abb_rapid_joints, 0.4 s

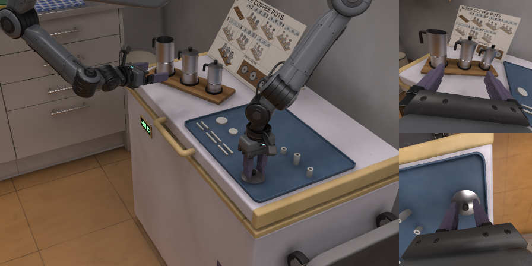R joints 8 76 -123 112 28 -33 38, -73 -398 34, 0 0 -100, -69 72 0, 36. L joints 7 31 -103 95 68 -4 -155, 264 22 120, 85 -48 -23, -49 -87 0, 94. Torso joints 615. Base. Camera -1231 -519 951, 80 20 -57, 26 -97 3
T_ROB_R: MoveAbsJ [8.3,76.3,-122.7,111.9,28.3,-33.4,37.8], vmax, fine, tool0;
T_ROB_R: g_MoveTo 35.6;
T_ROB_L: MoveAbsJ [6.7,31.0,-103.2,95.1,68.4,-3.7,-154.7], vmax, fine, tool0;
T_ROB_L: g_MoveTo 94.0;
Set_torso [614.5];
Set_base [0.0,0.0,0.0];

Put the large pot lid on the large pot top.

T_ROB_R: g_MoveTo 6.6;
